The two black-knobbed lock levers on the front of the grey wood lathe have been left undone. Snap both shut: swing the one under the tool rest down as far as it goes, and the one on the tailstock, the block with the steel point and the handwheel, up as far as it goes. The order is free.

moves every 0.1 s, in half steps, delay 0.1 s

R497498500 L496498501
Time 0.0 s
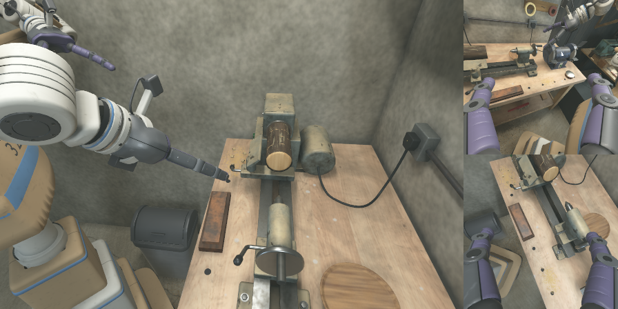C538 R479566331539575553583496444126t500426646i500574647e441525242 L414543389572536441448471420126t500575646i500426647e351540477

R504508502505502503500
R516526507511508509500
R529550512514516514500
R540570519520524520500
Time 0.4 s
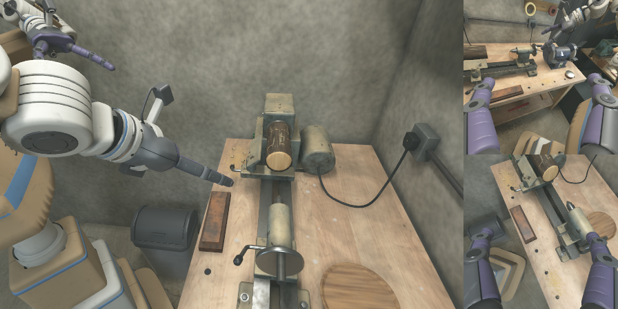C538 R483573332537574556579506440126t500426646i500574647e445533243 L414543389572536441448471420126t500575646i500426647e351540477

R539584525521528522500e550618526
R533588530520532517500e537598529
R523586533517534514500e523578528
R511582538515534511500e525582539
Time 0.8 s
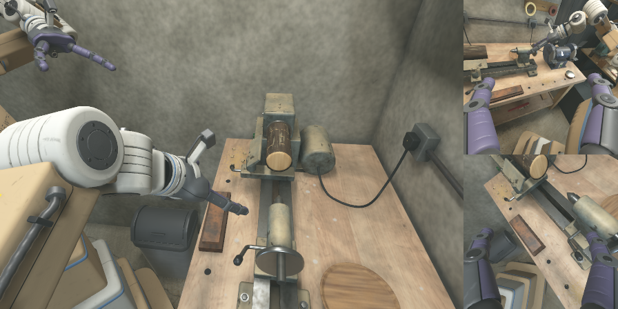C538 R491589338539571558564524427126t500426646i500574647e452550247 L414543389572536441448471419126t500575646i500426647e351540477

R502582543512534508500e526580546
R496576542510532505500e521576553
R490570537508530501500e514572551
R483566530506530498500e510564549
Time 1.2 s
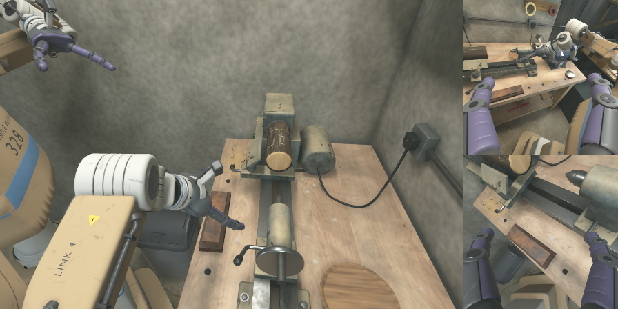C538 R492608347548569554543535417126t500426646i500574647e457567256 L414543389572536441448471419126t500575646i500426647e351540477

R480560520503530495500e506560547
R479554510502528490500e492564541
R479548497500526484500e472562513
R486532486498520486500e462540483
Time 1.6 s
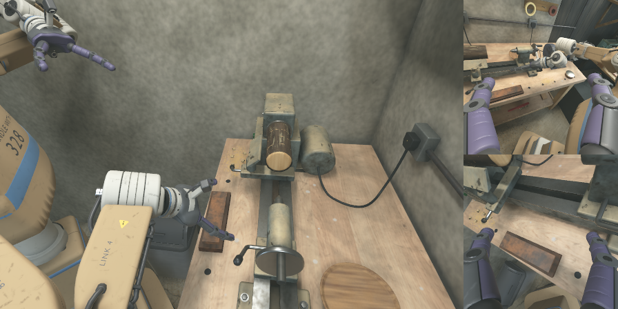C538 R489623350564564543525535410126t500426646i500574647e456584265 L414543389572536441448471420126t500575646i500426647e351540477

R493512485496512493500e477516475
R496500493e492504488
Re503498497
hold
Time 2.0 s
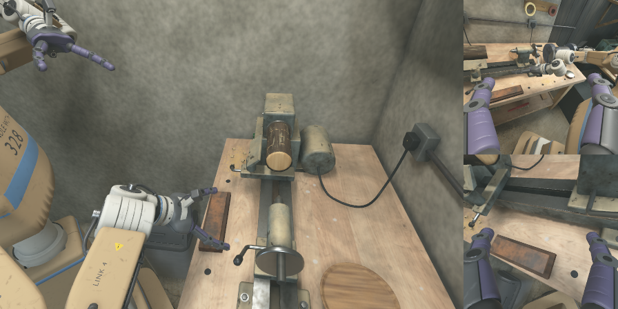C538 R488625348568563538521533408126t500426646i500574647e452586262 L414543389572536441448471420126t500575646i500426647e351540477

hold
R495502491495502497500e488526510
R495512475484506490500e476548518
R495520460476510487500e478540514
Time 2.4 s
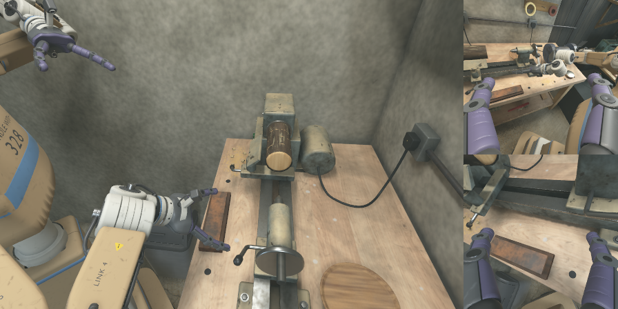C538 R488626345571562533521527406126t500426646i500574647e450590263 L414543389572536441448471420126t500575646i500426647e351540477

R493522448470512483500
R502522456470510483500
R519524473471510485500
R529526491481508490500
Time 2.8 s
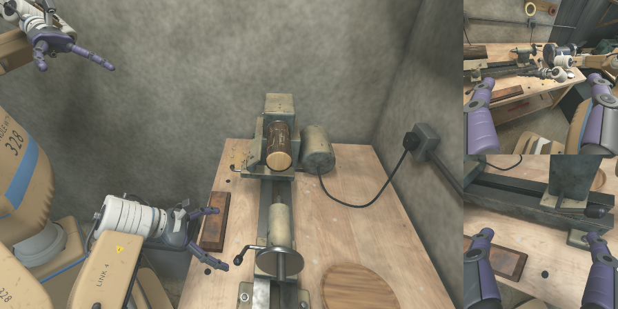C538 R489631336579559517516507402126t500426646i500574647e449593265 L414543389572536441448471420126t500575646i500426647e351540477

R531524503493504495500
R531512505
R527496504
R518480509498500501500
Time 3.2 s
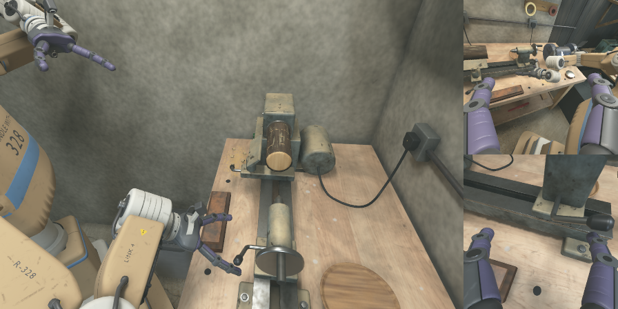C538 R497635337581557511513501401126t500426646i500574647e456590273 L414543389572536441448471420126t500575646i500426647e351540477

R513466515
R510462521
R510456528
R511460532i500497501
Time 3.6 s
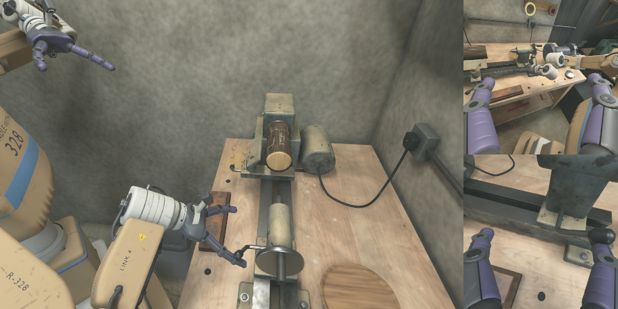C538 R499629340581558511512501401126t500426646i500577645e451596273 L413543389572536441448471420126t500575646i500426647e351540477

R511466535i500496502
R512472539i500494503
R514478541i500492504 L497498500
R511486538i500489505
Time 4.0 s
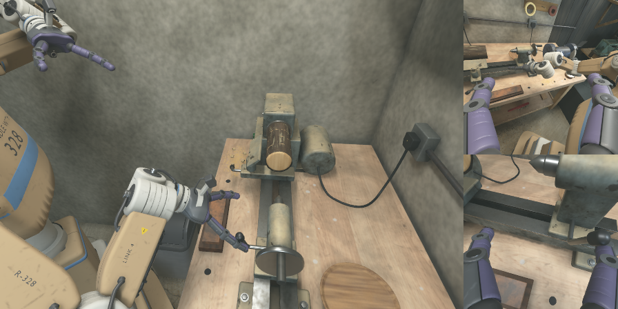C538 R501624348581558510511501401126t500425646i500582643e447603283 L414543389572536441448471420126t500575646i500426647e351540477

R510490533i500486506
R508492528i500483507
R504494523i500479509
R504492520i500474511
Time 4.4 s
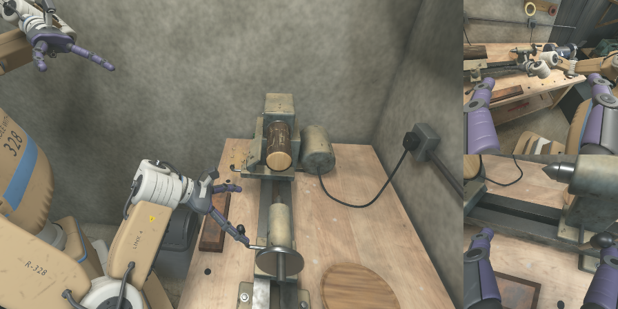C538 R502624352582557509510502401126t500425646i500589638e449603288 L414543388572536441448471419126t500575646i500426647e351541477

Ri500469513
Ri500465514 L497498505
Ri500462515
Ri500459515
R500492497i500456515
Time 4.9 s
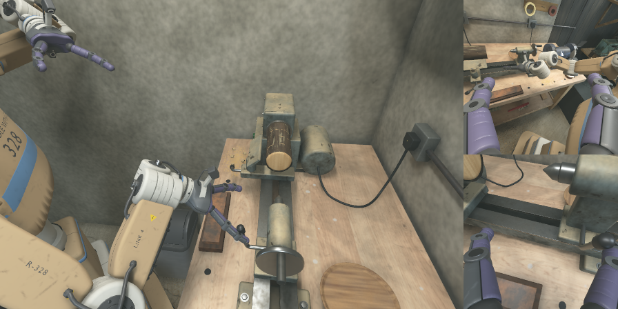C538 R502624352582557510510502401126t500425646i500589638e449603288 L414543389572536441448471419126t500575646i500426647e351541477

R497492466i500453515
R487502463498500501500i500455513
R476518487503512503500
R466530531507516505500i500479504
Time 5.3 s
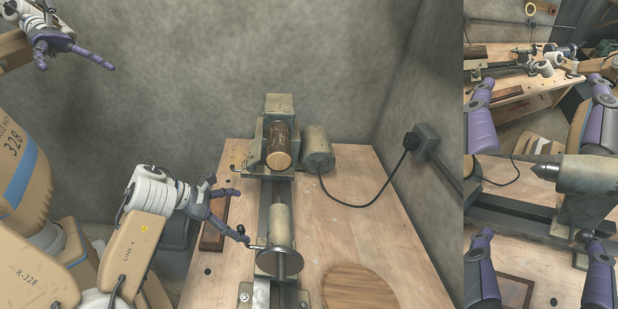C538 R500624346582557508508502400117t500426646i500559651e446604283 L414543389572536441448471420126t500575646i500426647e351541477

R462532579509512508500i500484503
R477520606508506506500i500489502 L493496504
R492510614504498505500i500519496
R503500612500492503500i500527493
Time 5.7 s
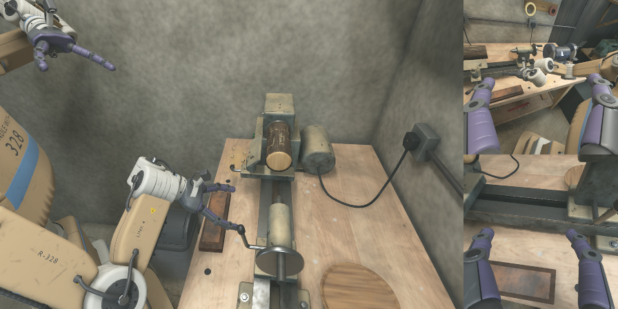C538 R495631363579561504500508400103t500426646i500545654e449604302 L414543390572536441448471420126t500575646i500426647e351540477

R511496609496490501500i500525493 L496498495
R511498603492488499500i500515495 L496498495
R509500594487486498500
R505506587485482497500
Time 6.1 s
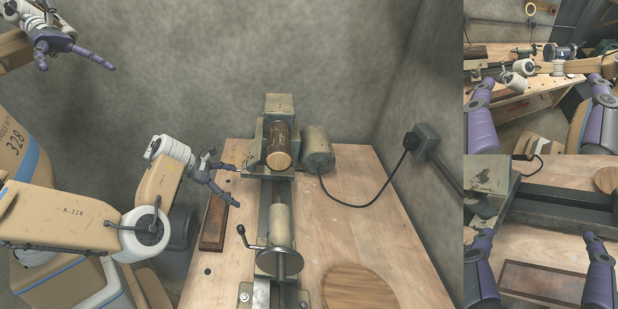C538 R498631387579561507507502400126t500426646i500572648e455592324 L414543389572536441448471419126t500575646i500426647e352540477

R500514578482480497500
R498518569481480496500
R499520564481480496500
R509522550483482496500
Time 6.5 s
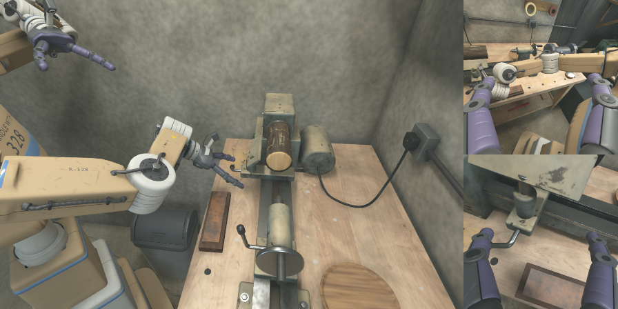C538 R499635404580559508520487403126t500425646i500573647e453580341 L414543390572536441448471419126t500575646i500426647e351540477

R523524533489486496500
R531524518495490497500
R533522508
R523522499
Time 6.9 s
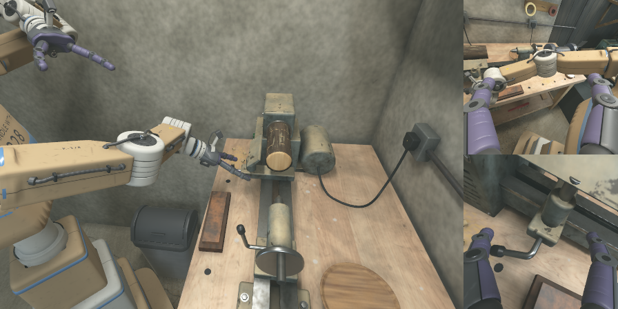C538 R504640411582557510526478406126t500425646i500574647e449577347 L413543390572536441448471420126t500575646i500426647e351540477

R505522490
R493526482
R488530476
R487530472
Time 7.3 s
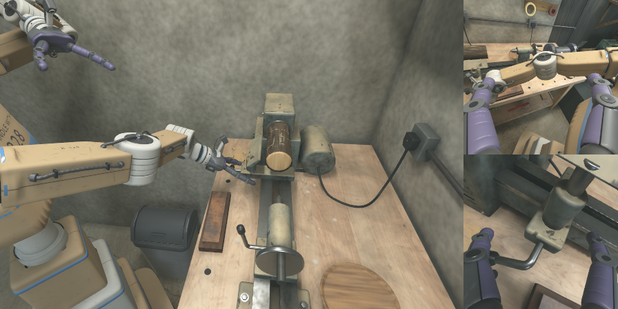C538 R506646410582557511527479406126t500425646i500574647e448579347 L413543390572536441448471420126t500575646i500426647e351540477

R483538465
R481536459t500503501
R478528453t500504502
R484520450t500507503
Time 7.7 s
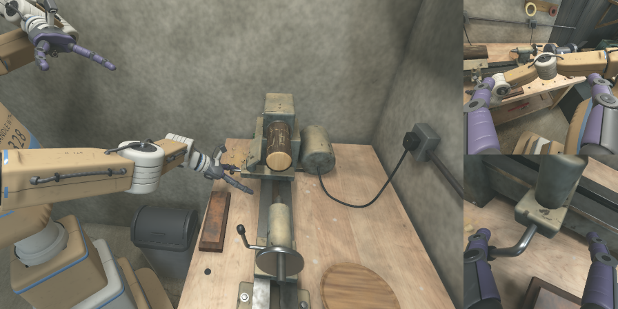C538 R504651406581557511525482405126t500420643i500574647e451582342 L413543390572536441448471420126t500575646i500426647e352540477

R489516449t500510505
R496512449t500513506
R503506451t500515507
R508502457t500518508e517506470
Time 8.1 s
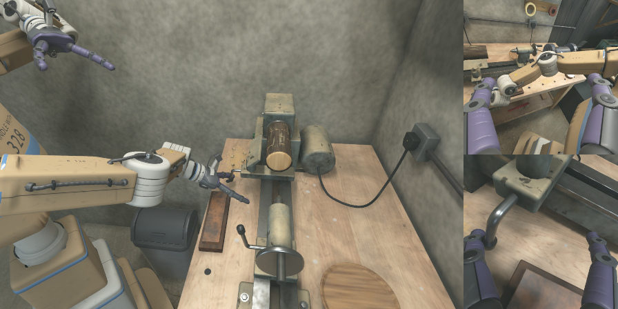C538 R501654399581558511527481405126t500415641i500574647e454583337 L413543390572536441448471420126t500575646i500426647e352540476

R509500464t500521509
R510500468t500523510
Rt500527511
Rt500530511
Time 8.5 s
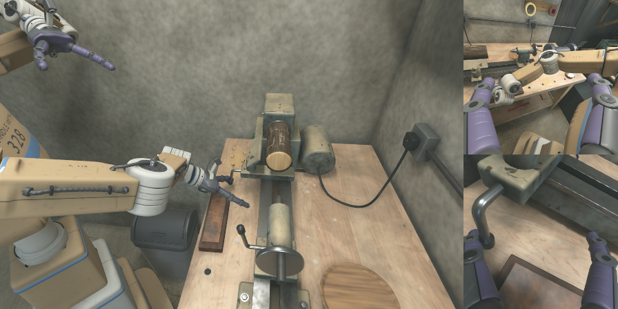C538 R501654396581558512528481406126t500414640i500574647e456584333 L413543390572536441448471420126t500575646i500426647e352539476

Rt500532512
Rt500534512
R506500495t500536512
R499498527t500537511
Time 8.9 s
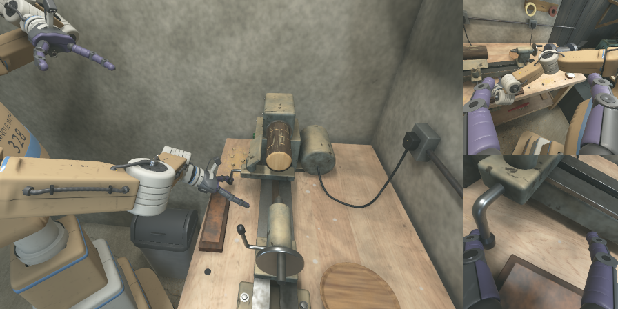C538 R501654397581558512528481406126t500415641i500574647e456584333 L413543390572536441448471420126t500575646i500426647e352539476

R487486532t500532509
R472468513t500520504
R448450497t500509502
R428436490t500502500
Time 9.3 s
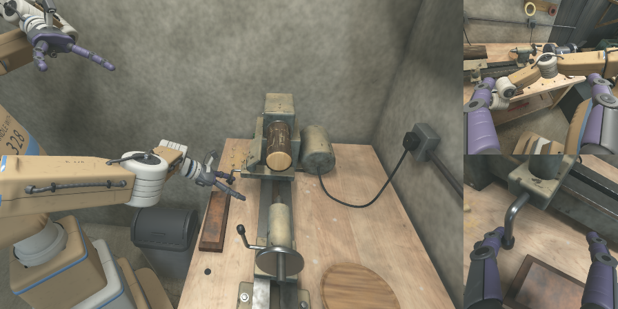C538 R496650402581557511527479406113t500444652i500574647e452585338 L414543390572536441448471420126t500575646i500426647e352540477

R421430493t500494499
R422428495t500481495 L498498494
R438440495t500481495 L500498497
R454454495t500485495
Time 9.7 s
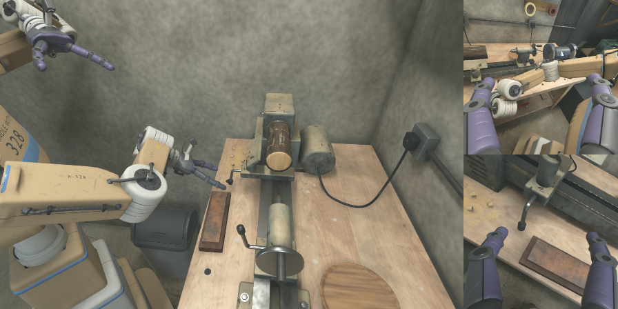C538 R479636401581558512528479406121t500436650i500574647e446595335 L413543389572536441448471420126t500575646i500426647e351540477

R471472496
R488486495
R496494495
hold
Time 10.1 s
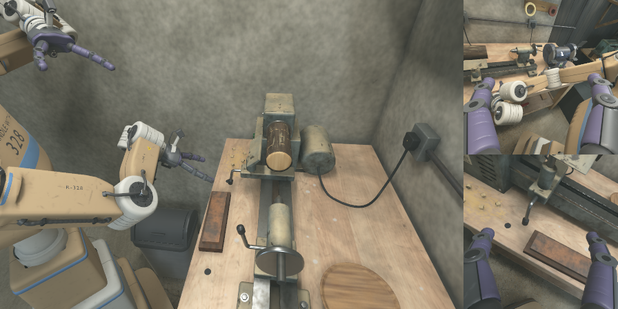C538 R474631401581557511528479406126t500426646i500574647e443597335 L413543390572536441448471420126t500575646i500426647e352540477

hold
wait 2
R498494494
hold
hold
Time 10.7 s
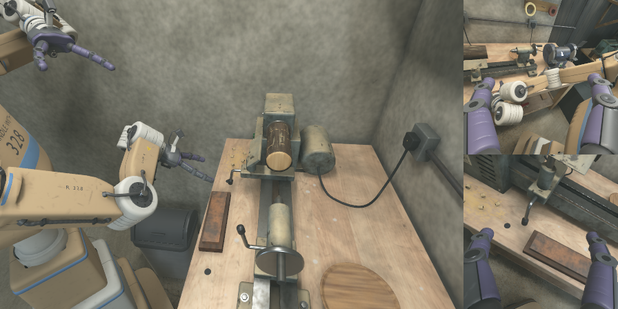C538 R474631401581557511528479406126t500425646i500574647e442598335 L413543389572536441448471420126t500575646i500426647e352540477

hold
hold
hold
hold
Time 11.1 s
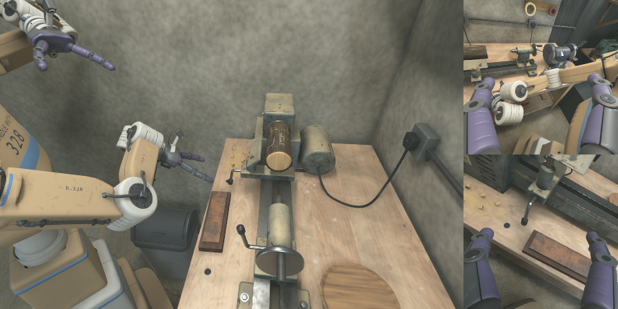C538 R474631401581557511528479406126t500425646i500574647e442598335 L413543389572536441448471420126t500575646i500426647e352540477

hold
hold
hold
hold
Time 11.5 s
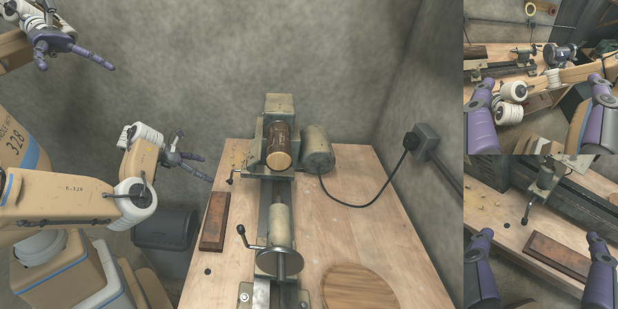C538 R474631401581557511528479406126t500425646i500574647e442598335 L413543389572536441448471420126t500575646i500426647e352540477

done
